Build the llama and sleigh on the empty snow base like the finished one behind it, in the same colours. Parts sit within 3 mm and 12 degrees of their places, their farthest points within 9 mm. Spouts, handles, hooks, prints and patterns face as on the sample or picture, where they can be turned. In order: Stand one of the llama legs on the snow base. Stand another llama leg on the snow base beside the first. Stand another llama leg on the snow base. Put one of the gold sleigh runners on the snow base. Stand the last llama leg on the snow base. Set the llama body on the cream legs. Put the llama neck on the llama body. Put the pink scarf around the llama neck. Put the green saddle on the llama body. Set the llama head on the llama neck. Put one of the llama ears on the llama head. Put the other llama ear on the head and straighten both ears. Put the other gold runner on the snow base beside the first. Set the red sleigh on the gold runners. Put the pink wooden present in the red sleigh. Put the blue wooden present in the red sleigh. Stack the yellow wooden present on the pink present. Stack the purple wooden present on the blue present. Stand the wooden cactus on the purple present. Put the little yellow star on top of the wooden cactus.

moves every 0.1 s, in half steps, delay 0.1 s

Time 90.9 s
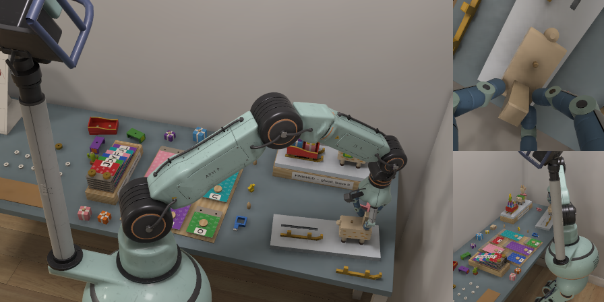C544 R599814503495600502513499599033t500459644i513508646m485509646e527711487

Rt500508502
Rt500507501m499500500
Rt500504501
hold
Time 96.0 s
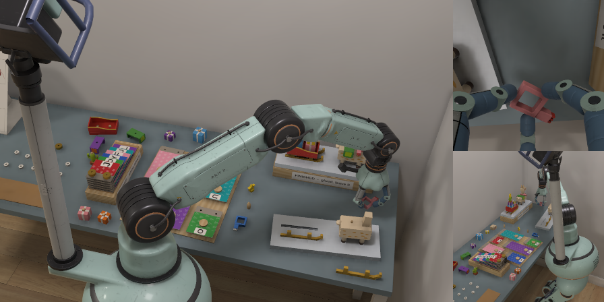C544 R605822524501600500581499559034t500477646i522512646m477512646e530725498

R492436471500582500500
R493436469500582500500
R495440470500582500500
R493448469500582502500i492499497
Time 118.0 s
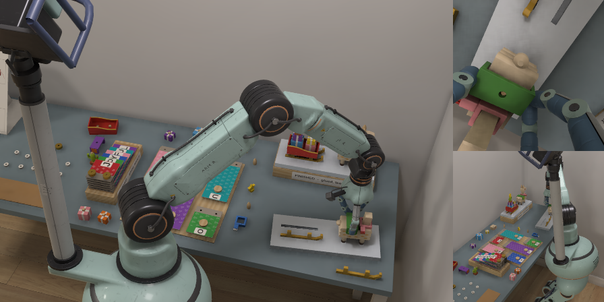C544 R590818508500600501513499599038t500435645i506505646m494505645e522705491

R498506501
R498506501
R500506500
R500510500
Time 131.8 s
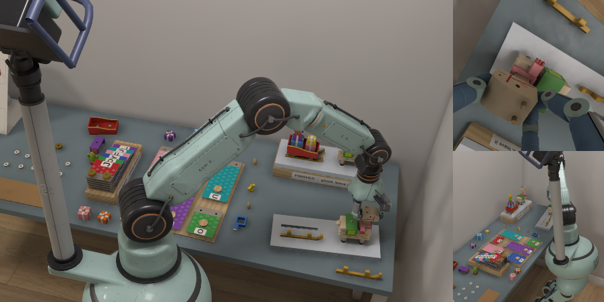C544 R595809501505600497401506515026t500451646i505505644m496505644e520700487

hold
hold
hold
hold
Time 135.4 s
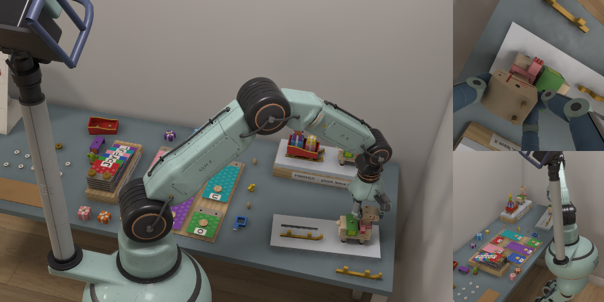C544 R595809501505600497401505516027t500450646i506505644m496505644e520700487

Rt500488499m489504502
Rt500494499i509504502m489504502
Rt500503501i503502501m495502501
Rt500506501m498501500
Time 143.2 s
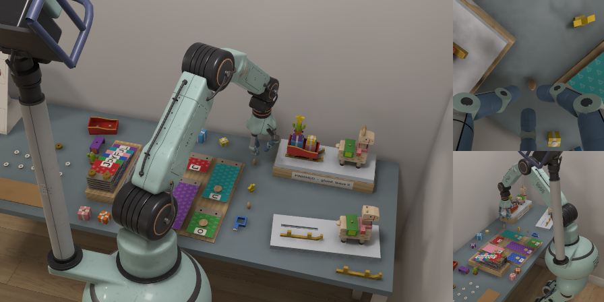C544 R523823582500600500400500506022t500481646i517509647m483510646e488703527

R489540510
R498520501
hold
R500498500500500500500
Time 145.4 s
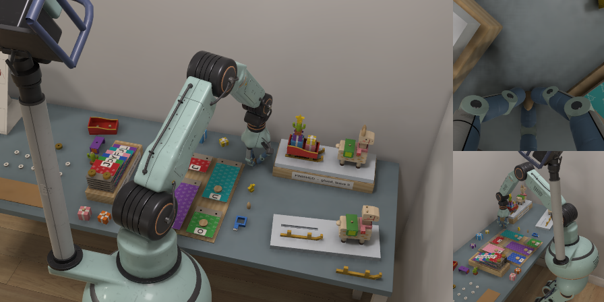C544 R522837583500600500400500505010t500488647i510506648m488507648e490711532

Rt500525483i469482472m531482473
Rt500527481i467481469m533481470
Rt500526482i468482470m532481471
Rm532482472
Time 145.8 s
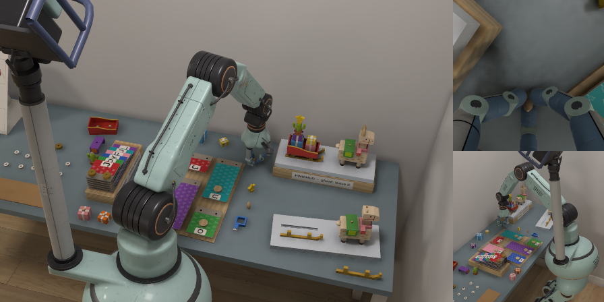C544 R522837582500600500400500505006t500489645i509505646m490506646e490711532

hold
hold
R502482499
R506460493500502500500
R517438479500506500500
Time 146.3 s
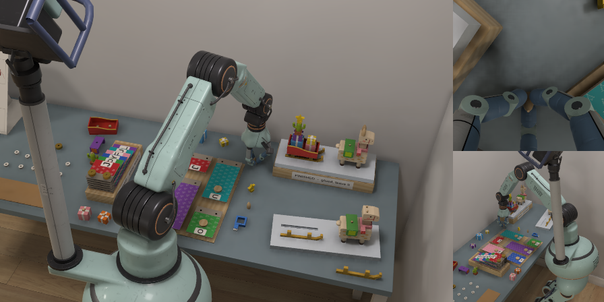C544 R522834582500600500400500505006t500489645i509505646m490506646e489708530

R533424465500510500500
R550422444500516502500
R564432431500520502500
R575446419500522500500
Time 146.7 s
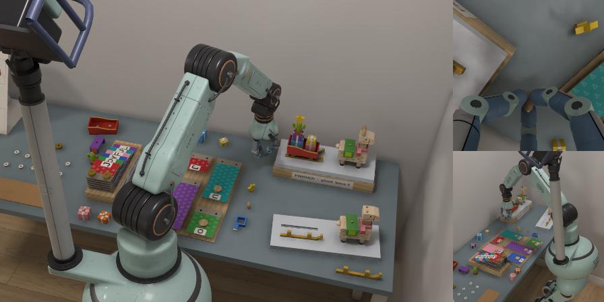C544 R529820575500600500401500512006t500489645i509505646m490506646e490700523

R578456416500524500500
R576462415498524500500
R578464416498524500500
R578466414498524500500
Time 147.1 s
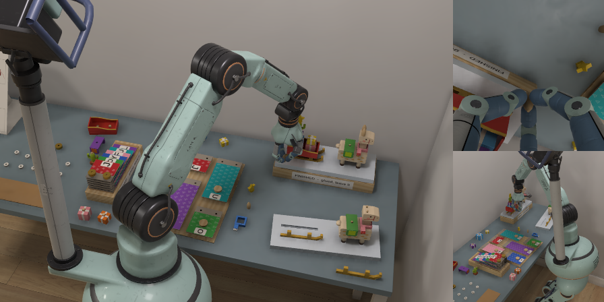C544 R548809555500600500405500532006t500489645i509505646m490506646e497692509

R578468414500524500500
R578468414500524500500
R578470414498524500500
R581472413498524500500
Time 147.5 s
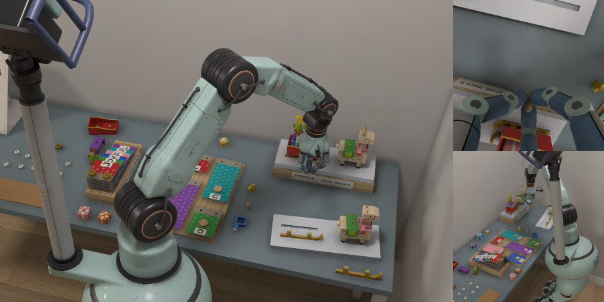C544 R566801536499600501413499549006t500489645i509505646m490506646e504691500

R578474414500524500500
R581476413500526500500
R581478411498526500500
R573482419498522500500
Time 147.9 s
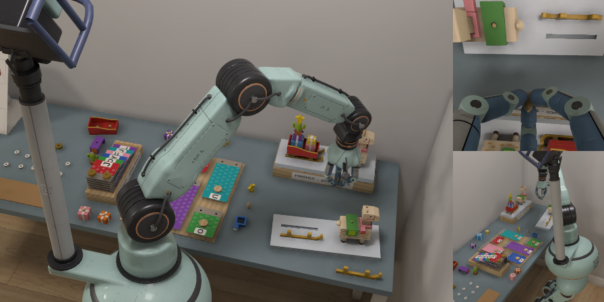C544 R582796519499600501422499563006t500489645i509505646m490506646e510693493

R564486431499520498500
R548500448500514498500
R530510468500508500500
R516508485
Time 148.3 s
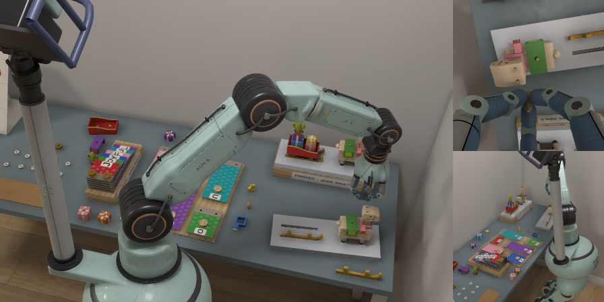C544 R596794504499600501432499573006t500489645i509505646m490506646e518698486

R503504497498502500500
hold
hold
hold
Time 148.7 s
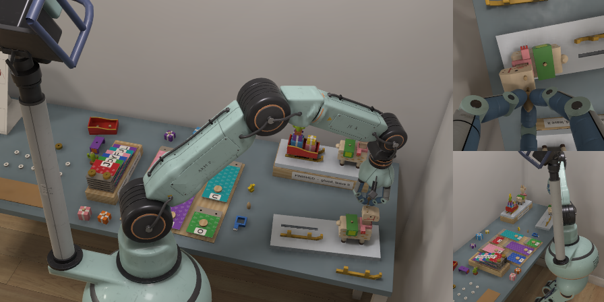C544 R598795502499600500434499575006t500489645i509505646m490506646e519699485

R500504500
R500508500
R498510500
R498510500
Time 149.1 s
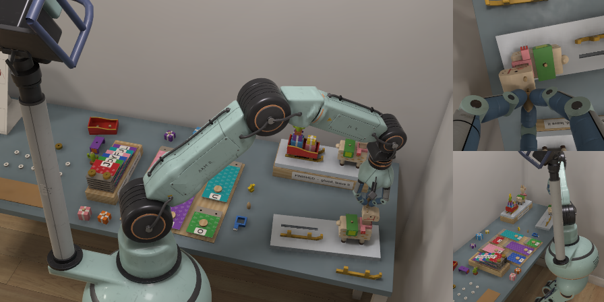C544 R598796502499600500434499575006t500489645i509505646m490506646e520700486

R500508500
R500508500
R500508500
R500508500t500524484i468482470m531481472
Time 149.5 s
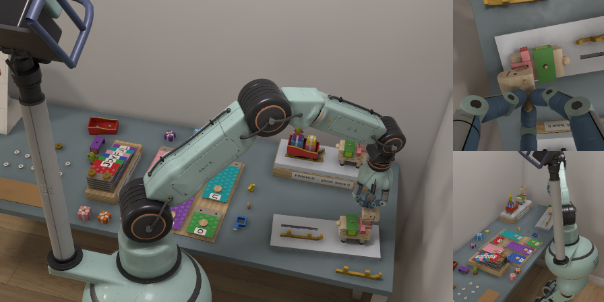C544 R597798502499600500434500575006t500489645i509505646m490506646e520700486

R498508500
R498508500
R498510500
R498514500
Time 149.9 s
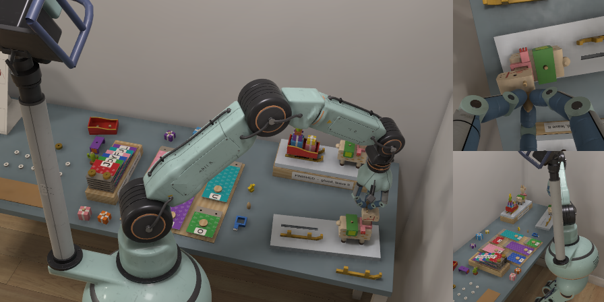C544 R597799502500600500434500575006t500489645i508505646m489506646e520700486

R500514500
R500516500
R498520500
R502502500500500500500
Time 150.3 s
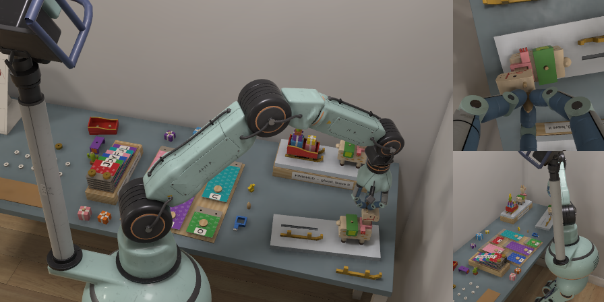C544 R597799502500600500434500575006t500489645i508505645m489506645e520701486

R500500500t500525483i469482472m532482473
hold
hold
hold
hold
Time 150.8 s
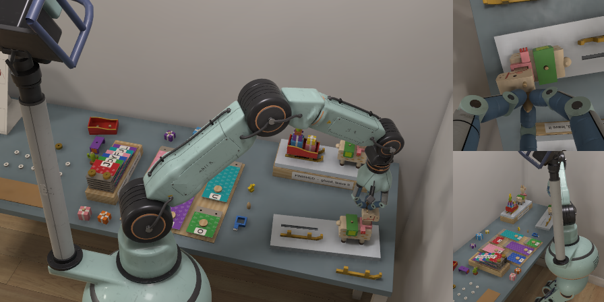C544 R597799502500600500434500575007t500489645i509505646m489506646e520700486

Rt500523485i471484475m529483476
Rt500511494i485492491m515492491
Rt500499500i500500501m500500501
Rt500497500i502501500m498501500
Rt500497500i503502500m497502500
Ri502501499m498501499
Rt500499500
Ri502501500
Rt500498500i503502500
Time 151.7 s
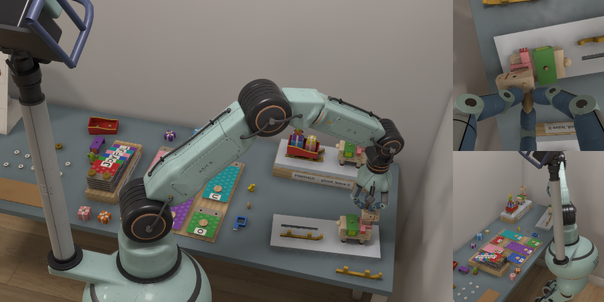C544 R597800502500600500434500575014t500485646i512507646m486508646e520700486

Rt500498501i503502501m499501501
Rt500498501
Rm499501501
Rt500499500i501501500
Rt500498500i502501500m498501500
R499488498
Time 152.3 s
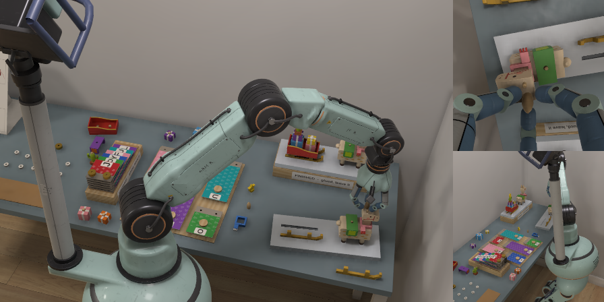C544 R597800502500600500434500575019t500483646i515509646m485509646e520700486

R498468500m499501500
R486448505500504500500
R470436513500508500500
R438460526500516502500
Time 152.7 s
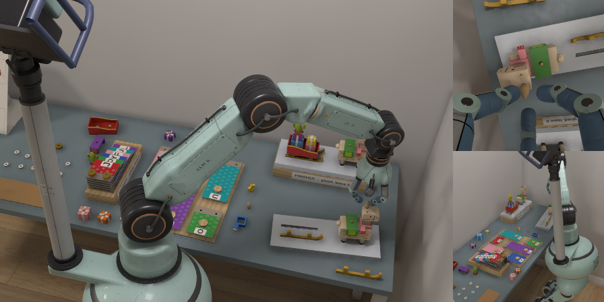C544 R595791502500600500435500576022t500481647i516509646m484509646e517697485

R411498538500524502500
R397526543500528500500
R395540543500530500500
R397544541500528502500
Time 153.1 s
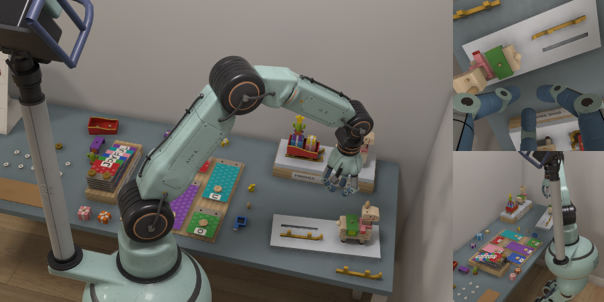C544 R575792510500600500450500587022t500481647i517509646m484510646e505687488

R397546543500528502500
R397548543500528500500
R397550541500528500500
R402552540500528502500
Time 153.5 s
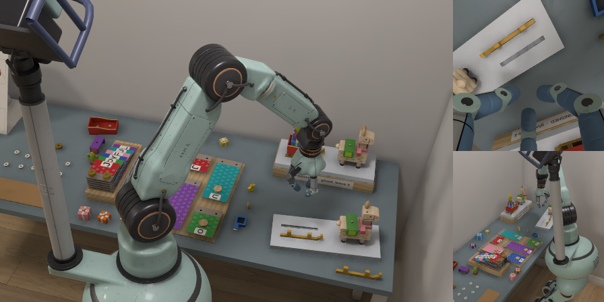C544 R552803519501600500470500595022t500481647i517509646m484510646e494682493

R404554541501526502500
R404556539502526500500
R402558538500528500500
R411556536500524502500
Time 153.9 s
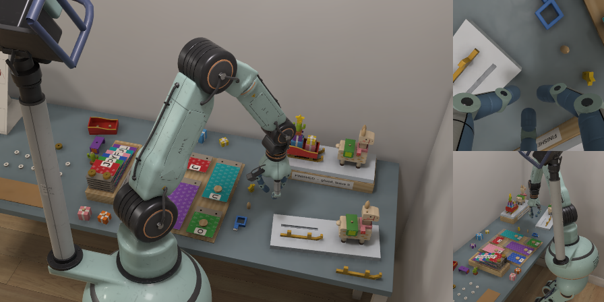C544 R528816529501600500493500600022t500481647i517509646m484510646e488682501

R423556531500520502500
R447552522502516500500
R472544512502508500500
R491526504
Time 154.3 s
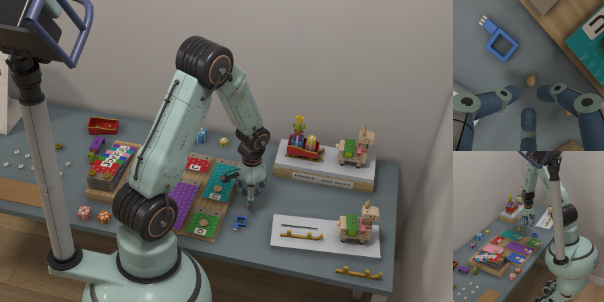C544 R516828533500600500505500600022t500481647i517509646m484510646e488687509

hold
hold
R500516500500502500500
R502534500
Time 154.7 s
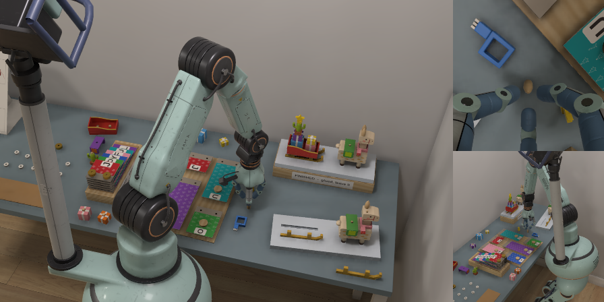C544 R515830534500600500505500600022t500481647i517509646m484510646e489688510

R501540502498500500500
R500536500
R498520500
R500506500
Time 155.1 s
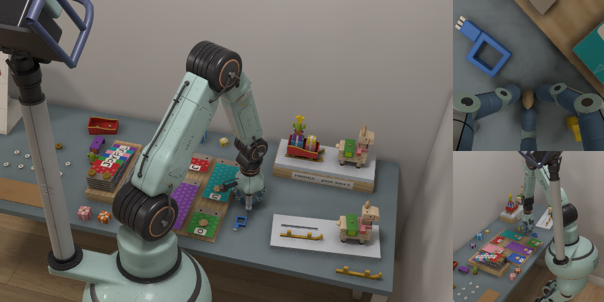C544 R516837534500600499505501600022t500481647i517509646m484510646e492693514

hold
hold
Rt500505500i496498500m504498500
hold
Rt500505500i496498500m504497500
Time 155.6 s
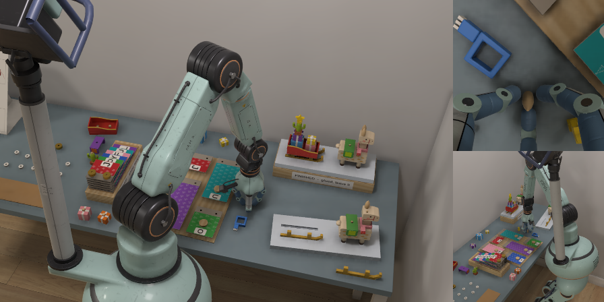C544 R516837534500600500505500600017t500484647i514508647m486508647e492693515

Rt500505500i496498500m504497500
Rt500505500i496498500m504497500
Rt500505500i496497500m504498500
Rt500505497i493496496m507496496
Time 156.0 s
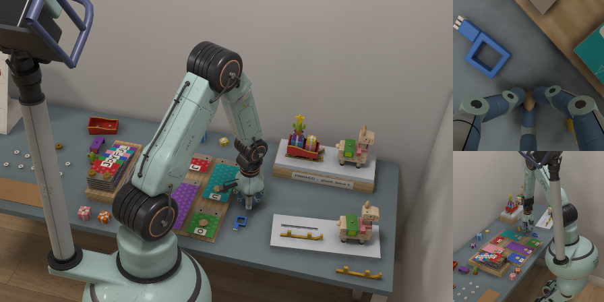C544 R516837534500600500505500600010t500488647i512507647m488507647e492693515

Rt500515490i480488485m520488485
Rt500525483i469482473m531482473
Rt500527481i467481470m533481470
Ri468482472
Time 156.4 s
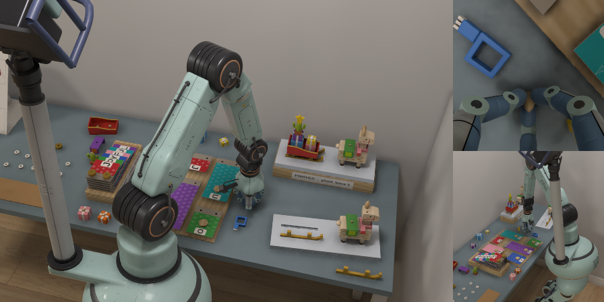C544 R516837534500600500505500600006t500490646i510506646m490505646e492693515

Rm532482472
hold
Rt500525483
hold
R500496500
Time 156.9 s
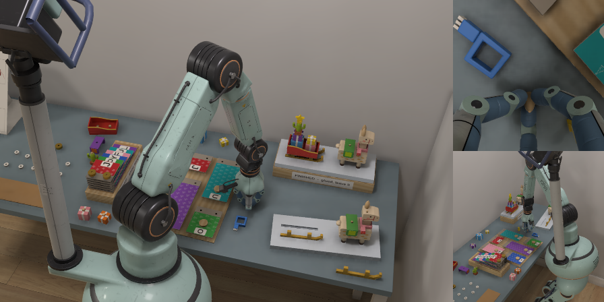C544 R516837534500600500505500600006t500490645i510506646m490506646e492693515

R502482499
R509464496
R530448485
R556440474500502500500
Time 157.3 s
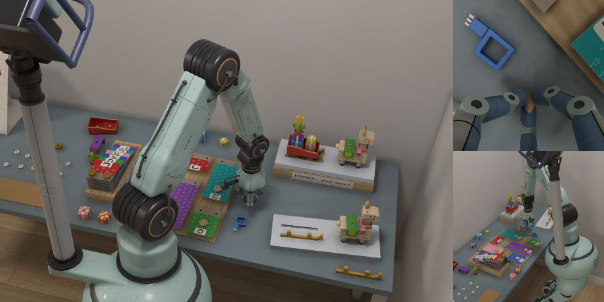C544 R517832533500600500505500600006t500490645i510506646m490506646e491691512

R576436465500504500500
R588434460
R590436458500502500500
R593440457500504500500
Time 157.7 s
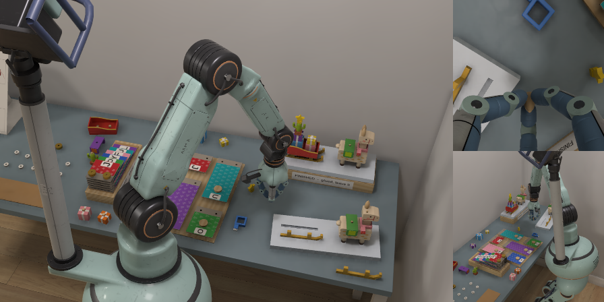C544 R537816524500600500507500600006t500490645i510506646m490506646e492683499

R597440456500504500500
R595442457
R593444457498504500500
R595446455
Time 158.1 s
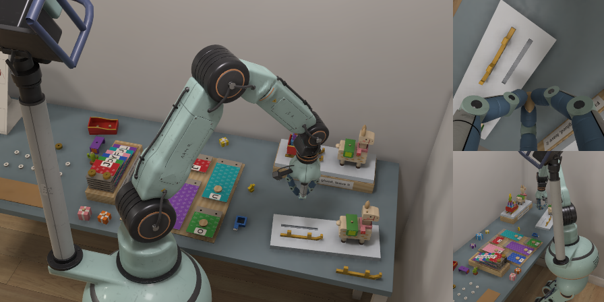C544 R558803515499600500510500599006t500490645i510506646m490506646e497683492

R595448455500502500500
R595450455500504500500
R597452456
R600456454498504500500
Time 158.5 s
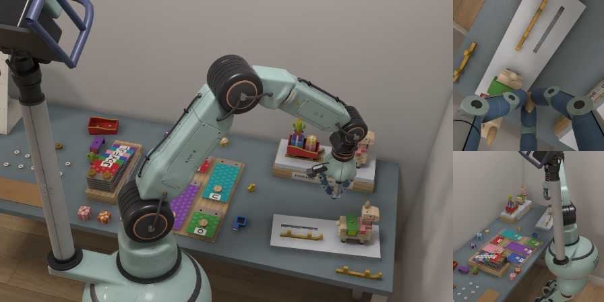C544 R577792506499600500512500599006t500490645i510506646m490506646e503686488

R593478457500504500500
R579500463
R549520477
R521532491
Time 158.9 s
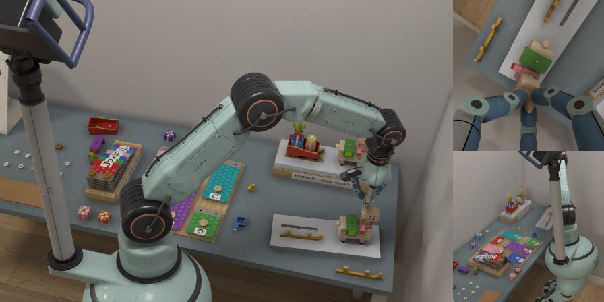C544 R596790497498600500514500599006t500490645i510506646m490506646e517696483

R504522499
hold
hold
hold
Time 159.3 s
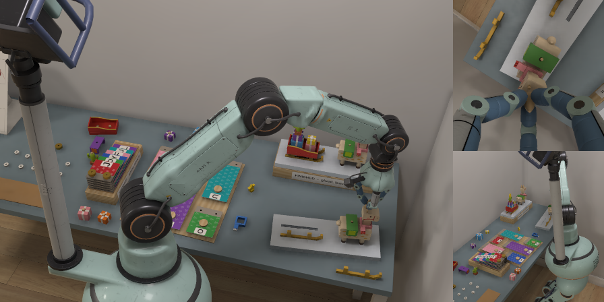C544 R597793497499600500514500599006t500490645i510506646m490506646e518697483

R500502500
R498506500
R498510500
R500508500
R500508500
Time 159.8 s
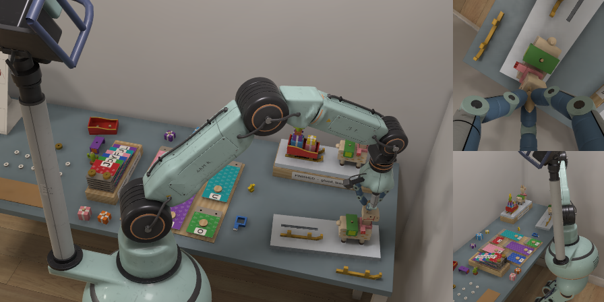C544 R597794497499600500514500599006t500490645i510506646m490506646e518698483

R498508500500502500500
R498510500
R500508500
R500508500
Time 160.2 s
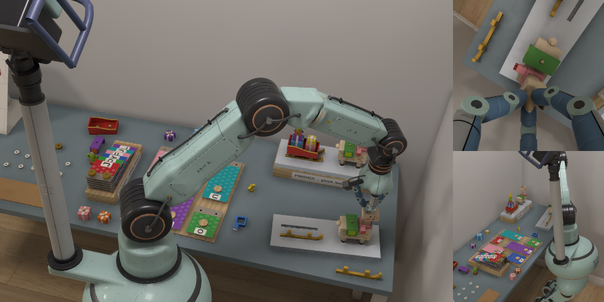C544 R596796497499600500515500599006t500490645i510506646m490506646e519698483

R500508500
R500508500
R500508500m532481471
R500506502
